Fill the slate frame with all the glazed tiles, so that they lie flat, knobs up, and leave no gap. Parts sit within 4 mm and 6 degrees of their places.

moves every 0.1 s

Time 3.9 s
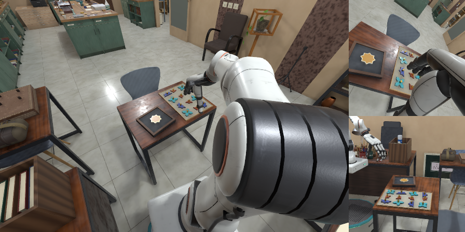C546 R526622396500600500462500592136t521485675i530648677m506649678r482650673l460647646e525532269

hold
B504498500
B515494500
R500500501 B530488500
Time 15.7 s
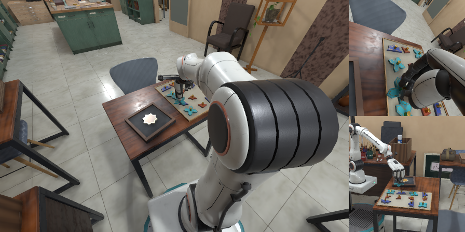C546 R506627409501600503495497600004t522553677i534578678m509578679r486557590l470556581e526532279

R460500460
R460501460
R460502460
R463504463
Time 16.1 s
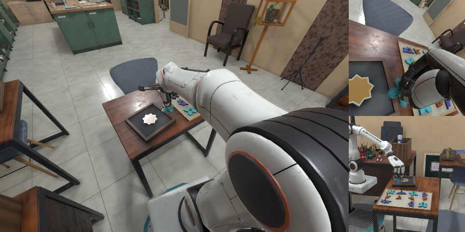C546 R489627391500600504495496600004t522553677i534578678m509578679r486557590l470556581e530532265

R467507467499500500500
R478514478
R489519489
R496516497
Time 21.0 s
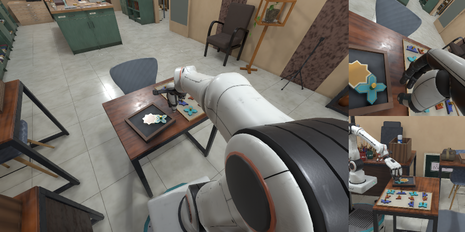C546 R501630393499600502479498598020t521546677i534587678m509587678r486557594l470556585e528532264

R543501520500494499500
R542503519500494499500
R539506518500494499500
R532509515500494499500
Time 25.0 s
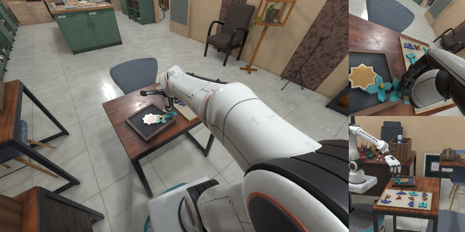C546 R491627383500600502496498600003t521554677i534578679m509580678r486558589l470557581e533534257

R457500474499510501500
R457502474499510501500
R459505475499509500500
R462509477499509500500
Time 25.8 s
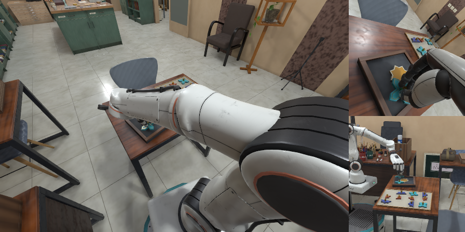C546 R465635367501600503521497598003t521554677i534578679m509580678r486558589l470557581e534532268

R501503500
R501500500499500500500
R501500500
hold
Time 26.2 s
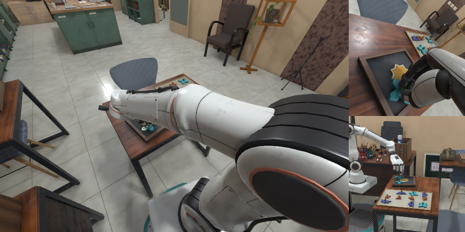C546 R465636367501600502522497598003t521554677i534578679m509580678r486558589l470557581e533532269

hold
R501500500500502500500
R500502500500505500500
R499504500499505500500
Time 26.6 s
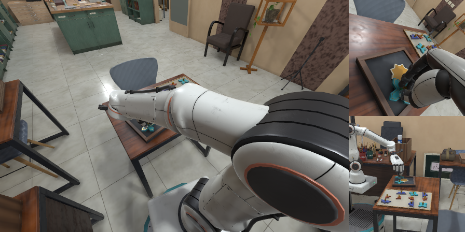C546 R465637367501600502526498596003t521554677i534578679m509580678r486558589l470557581e532532270

R500504500
R501504500
R501506500
R501506500
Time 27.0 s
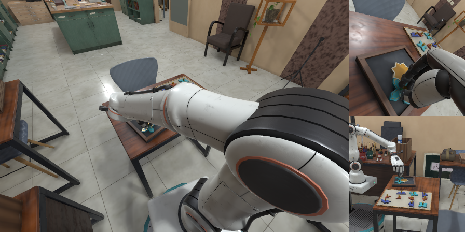C546 R465639367501600501527498596003t521554677i534578679m509580678r486558589l470557581e531532271

R501503500
R500501500
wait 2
Rt501502499l500500499
Rt501501500i500499500
Rt500499500i500501500m500501500l500500501
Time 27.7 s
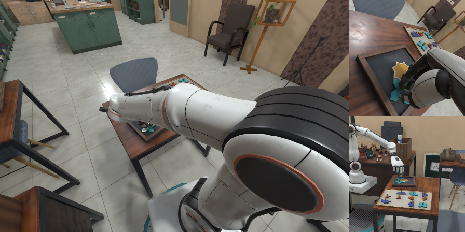C546 R465640367501600501527498596005t521553677i534578679m509581678r486558589l470557581e530532271

Rl500500501
Rt500498500i500502500m500502500
Rt500498500i500503500m500503500
Rt500496500i500504500m500504500
Rt500493500i500508500m500507500r500500502l501499501
Rm500504500r500500503l500500502
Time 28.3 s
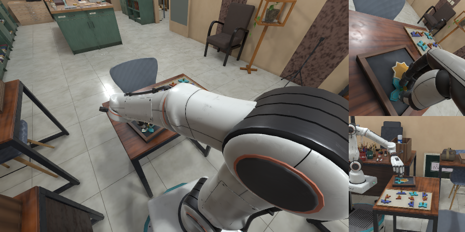C546 R465640367501600501527498596014t521549677i534583679m509586678r486558589l470556581e530532271

Ri500504499l500500502
Rr500500503l500500502
R501494500r500499502
R501485500l501499501
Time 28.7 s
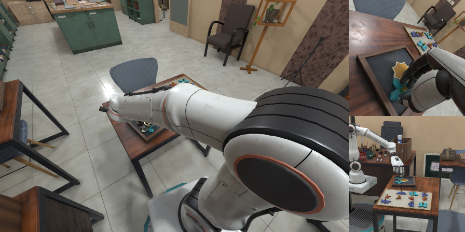C546 R465639367501600501527498596021t521545677i534587678m509588678r486558593l469556584e531532271

R505480509500501500500
R511480523500502500500
R516485537500503500500
R520490546500503500500
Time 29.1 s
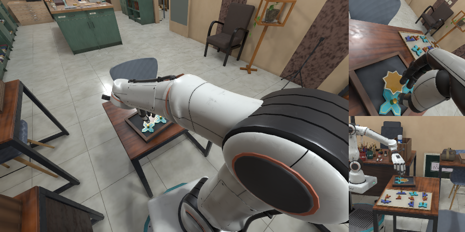C546 R469631377501600501530498595021t521545677i534587678m509588678r486557593l470555584e529532272

R522495549500503500500
R523497551
R523499551501503500500
R522500551501503500500
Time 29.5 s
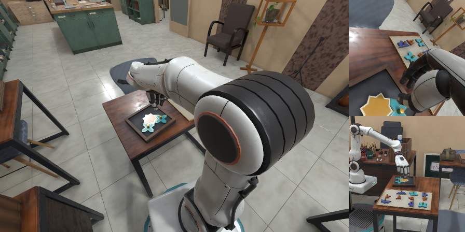C546 R478630398500600499533500594021t521545677i534587678m509588678r486557593l470555584e522532282

R522500551502503500500
R523499551502503500500
R522500550502503500500
R522501551502503500500
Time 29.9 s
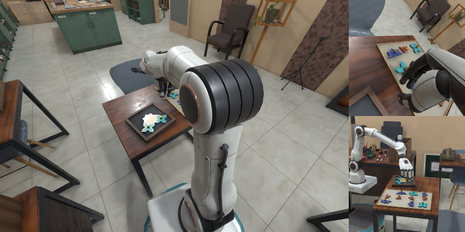C546 R487630420500600499537501593021t521545677i534587678m509588678r486557593l470555584e517535297

R521503549501503500500
R521505547501503500500
R517509537502503500500
R512512526
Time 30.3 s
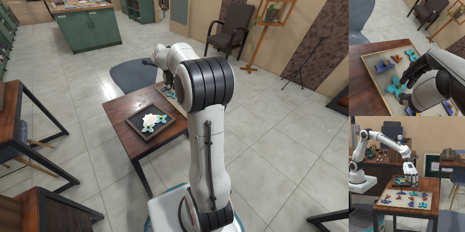C546 R495633440500600498541502591021t521545677i534587678m509588678r486557593l470555584e515541313

R506511514502502500500
R503508505
R500504500
R500501499
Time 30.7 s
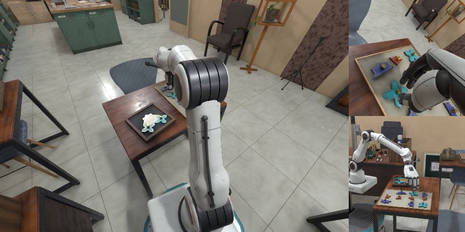C546 R497636444499600499542501591021t521545677i534587678m509588678r486557593l470555584e515543316

hold
hold
R500500499
R499506499
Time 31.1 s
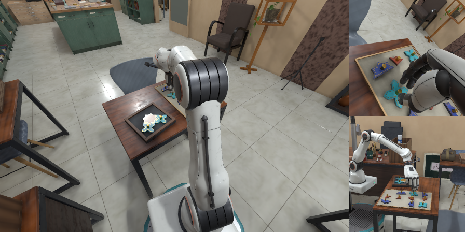C546 R497637444500600500542500591021t521545677i534587678m509588678r486557593l470555584e515543316

R498512499
R499515499
R500511499
R500506499
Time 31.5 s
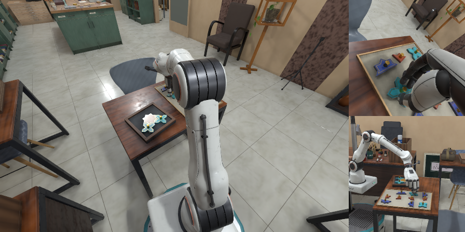C546 R496643444500600500542500591021t521545677i534587678m509588678r486557593l470555584e514544318

hold
hold
Rt500504500i500498500m500497500
Rt500506500i500496500m500495500
Rm500495500
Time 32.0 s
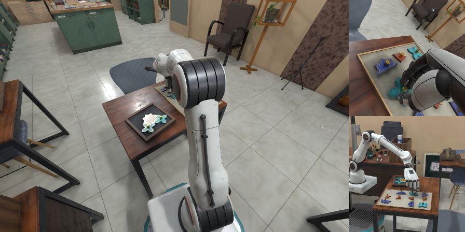C546 R496643444500600500542500591016t521548677i534585678m509585678r486557593l470555584e514544318

Rt500505500i500496500m500495500
Rt500505500i500496500m500495500
Rt500505500i500496500m500495500
Rt500505500i500496500m500500499
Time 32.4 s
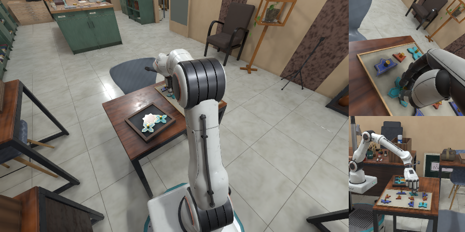C546 R496643444500600500542500591005t521554677i534580678m509580678r486557593l470555584e514544318

Rt500500499i500496500m500501499
Ri499495500
Rt500503499i499500500
R501497499t500506499m500499500r499500499l500500499
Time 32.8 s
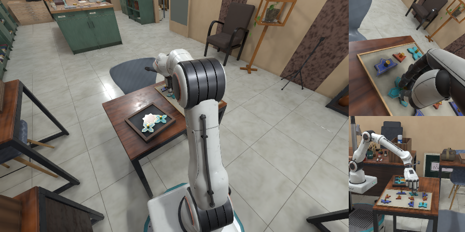C546 R496643444500600500542500591004t521553677i534577678m509581678r486557593l470555584e514544318

R501489499500498500500r499501497l500501498
R499478497500496500500t500504499i500499499l500501497
R492470488501493500500m500498499r500501497
R484468477501490499500l501500498
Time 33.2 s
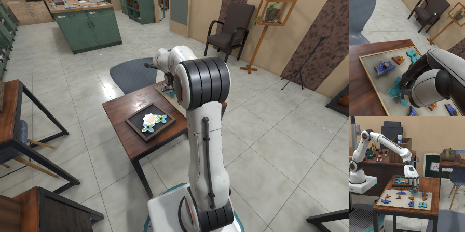C546 R495635441500600500537500593003t521556677i534579678m509582678r486558590l469556582e515541313

R476475466500488499500
R471483458500488500500
R469492454500488500500
R468497454500488500500
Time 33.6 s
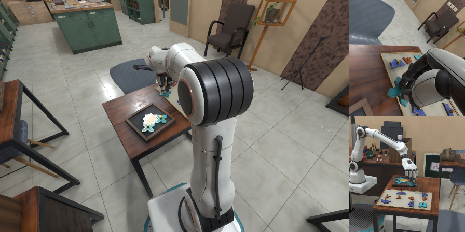C546 R483627425501600502520498598003t521556677i534578678m509582678r486558589l470556581e518535298

R468500454499488501500
R468501454499488501500
R470505457499488501500
R473509461499488501500
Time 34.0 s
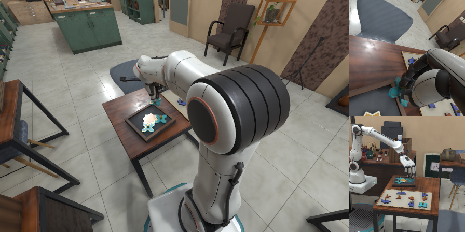C546 R470628406501600503502497600003t521556677i534578678m509582678r486558589l470556581e521532285

R483515474499489501500
R492519488499491501500
R498516496
R500509499499498501500
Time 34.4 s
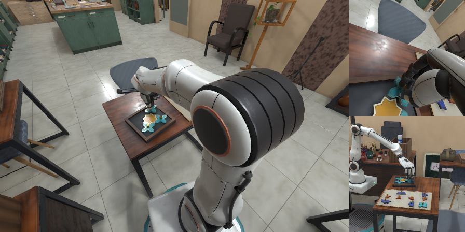C546 R465635399500600503490497599003t521556677i534578678m509582678r486558589l470556581e522532283

hold
hold
R501499499
hold
hold
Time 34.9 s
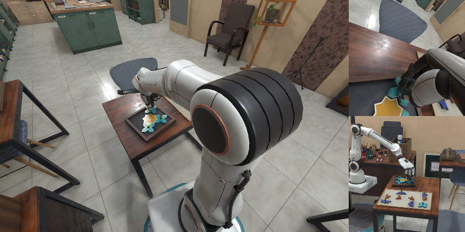C546 R465636399500600502489498599003t521556677i534578678m509582678r486558589l470556581e522532283

hold
R501501499501503498500
R501502498502505497500
R500503498
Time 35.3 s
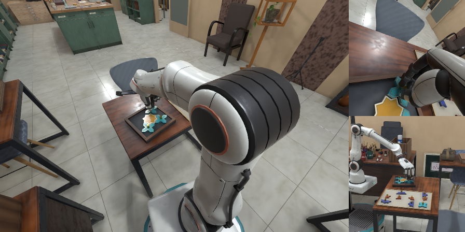C546 R465637398502600504493496600003t521556677i534578678m509582678r486558589l470556581e521532283

R500503498
R500505499500501500500
R501506500
R501505500
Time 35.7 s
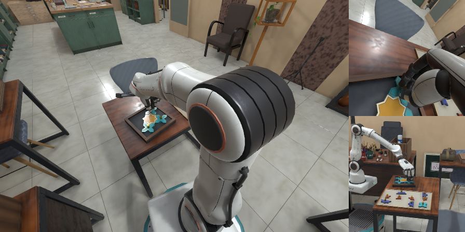C546 R465639398503600504494496600003t521556677i534578678m509582678r486558589l470556581e521532284

hold
R500500499
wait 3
Rt500501500i500499500
Rt500499500i500499500m500499500
Ri500501500m500501500
Rt500498500i500502500m500502500
Rt500498500i500503500m500503500
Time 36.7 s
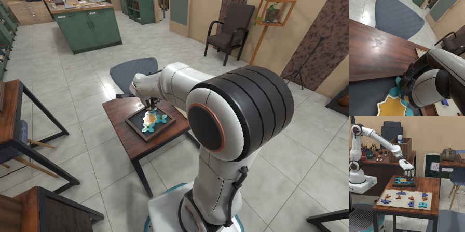C546 R465640398502600504494496600006t521554677i534580678m509584678r486558589l470556581e521532284

Rt500497500i500504500m500504500
Rt500492500i500507500m500507500r500500502l500500502
Rm500504500r500500503
Rm500501500l500500503
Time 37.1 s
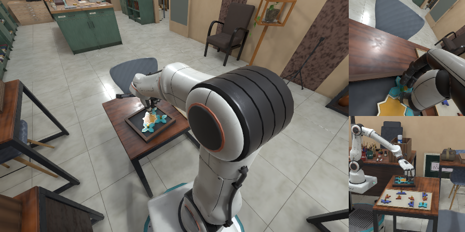C546 R465640398502600504494496600020t521547677i534587678m509590678r486558591l470556582e521532284

Rm500498500r500499502
R501495500r500499502l501499502
R501486500
R505480507r500500501
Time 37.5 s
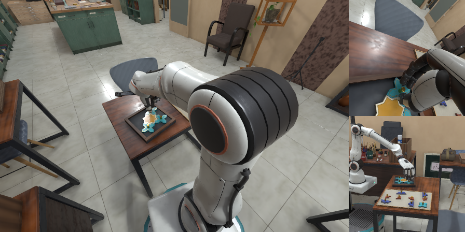C546 R465636399502600504494496600020t521546677i534587678m509588678r486557594l470555585e521532283

R512479519
R520483531
R525489539499500501500
R528495545
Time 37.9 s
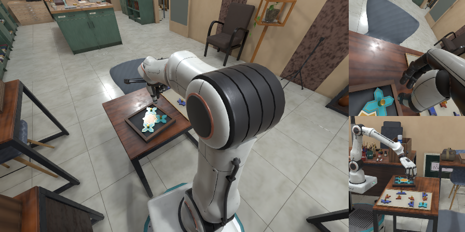C546 R474630413502600503494497600020t521546677i534587678m509588678r486557594l470555585e520533288

R528497546
R528498546500501500500
R529499546
R529500545
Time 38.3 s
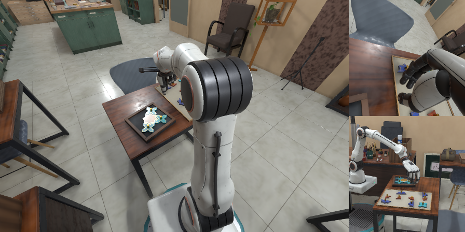C546 R485630433502600501494499600020t521546677i534587678m509588678r486557594l470555585e518537302

R528499545
R528498545
R529499546501501501500
R529499545
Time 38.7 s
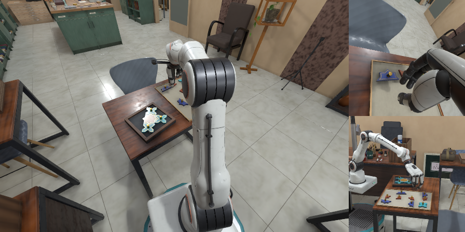C546 R497630453501600500495500600020t521546677i534587678m509588678r486557594l470555585e519543318

R528499545
R528500545
R528501546501500500500
R527503544
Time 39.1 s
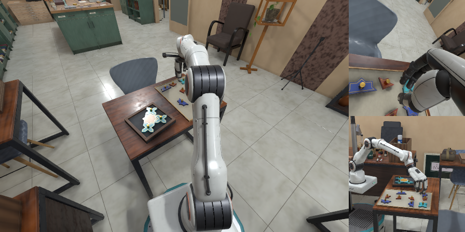C546 R509630473501600500495500600020t521546677i534587678m509588678r486557594l470555585e522556335

R525505541501501500500
R520508533
R514511525
R509512515
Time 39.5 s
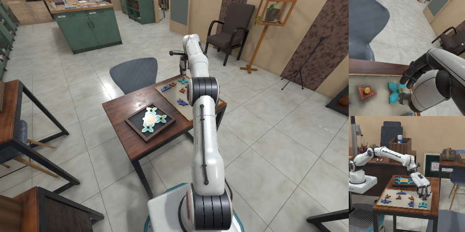C546 R517635486501600499495501600020t521546677i534587678m509588678r486557594l470555585e526573349

R504508507
R500503501501500501500
R499501499
hold
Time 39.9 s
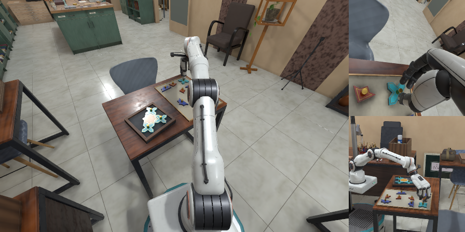C546 R517637487500600500495500600020t521546677i534587678m509588678r486557594l470555585e526576351

hold
hold
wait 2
R499498498
hold
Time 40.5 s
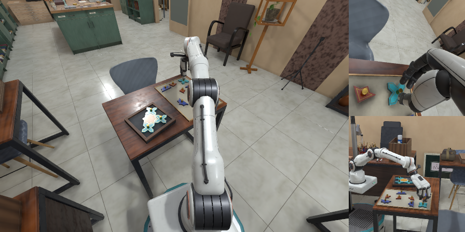C546 R517636487500600500495500600020t521546677i534587678m509588678r486557594l470555585e526575351

hold
hold
R500506499
R500512499
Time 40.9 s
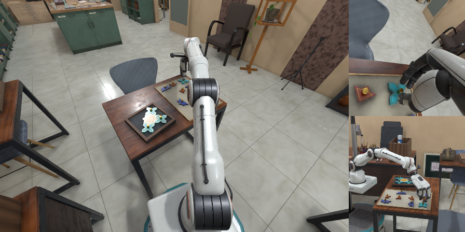C546 R517638487500600500495500600020t521546677i534587678m509588678r486557594l470555585e526575351

R500514499
R500512499
R500506499
hold
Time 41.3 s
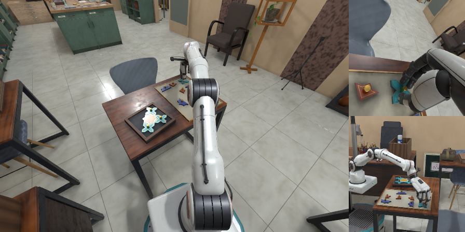C546 R517643487500600500495500600020t521546677i534587678m509588678r486557594l470555585e526575351

hold
Rt500503500i500498500m500497500
Rt500505500i500496500m500494500
Rt500505500i500496500
Rt500505500i500495500m500494500
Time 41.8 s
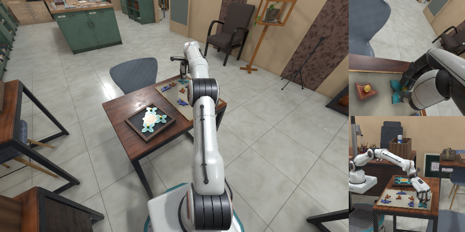C546 R517643487500600500495500600011t521551677i534583678m509582678r486557594l470555585e526575351

Rt500505500i500495500m500494500
Rt500505500i500495500m500499499
Rt500502500i500495500
Rt500500499i500495500
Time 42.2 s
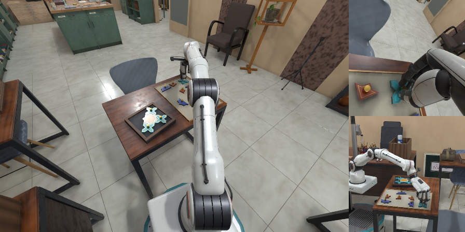C546 R517643487500600500495500600004t521554677i534578678m509581678r486557594l470555585e526575351

Rt500503499i499499500m500497500r500500499
Rt500504499m500497500r500501497l500501498
R500498499i499501499l500501497
R500489499500499500500i500500499r500501497l500501497
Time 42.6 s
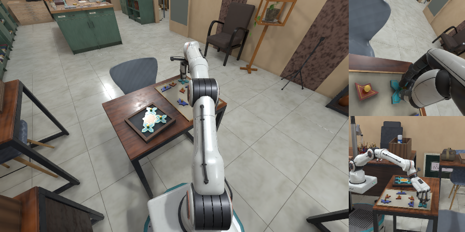C546 R517642487500600500495500600004t521554677i534579678m509580678r486558591l470556582e526575351

R499478497500497500500i500499499r500500497l500500498
R493469488501494499500
R485468477501491500500l501500499
R477474466500489500500
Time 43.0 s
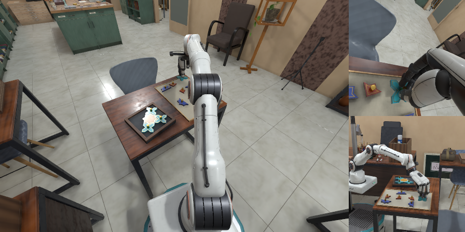C546 R513630481500600501485499599003t521554677i534579678m509580678r486558589l470556581e526568346

R473483458499489500500
R470491453499489500500
R470495452500489500500
R470498454499489501500
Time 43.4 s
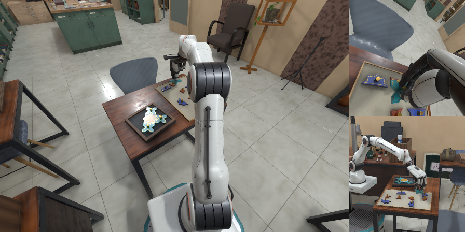C546 R500627461500600502469498595003t521554677i534578678m509580678r486558589l470556581e523551330

R470499453499489501500
R470499453499489501500
R470499453499489500500
R470499454498489500500
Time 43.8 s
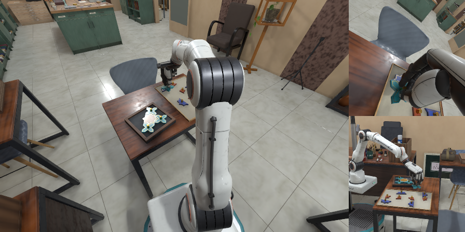C546 R487627441500600503454498589003t521554677i534578678m509580678r486558589l470556581e522541314

R470499454498489501500
R469499453499489501500
R470499454499489501500
R469500453498489501500
